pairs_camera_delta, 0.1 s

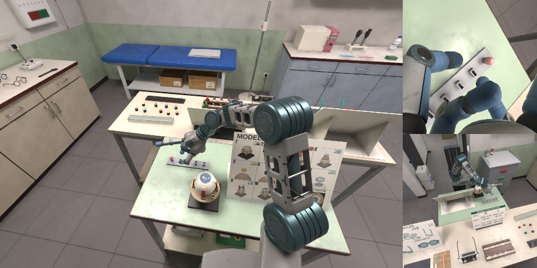R -88 102 786, -55 61 57, -3 -70 71, 34, tips 0 -26 157, 126 0 136, 0 26 158, 24 0 98. Base. Camera 733, 0 -72 -69

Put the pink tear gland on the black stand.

position x=-9 y=+0 z=+13 rotation rx=+0.3 ry=+4.3 rz=+8.3 grip=+1 thumb thumb_x=+0 thumb_y=+0 thumb_z=+0 index index_x=+0 index_y=+0 index_z=+0 middle middle_x=+0 middle_y=-1 middle_z=+0 ring ring_x=+0 ring_y=+0 ring_z=+1 | base forward=+0 left=+0 turn_left=+0.0
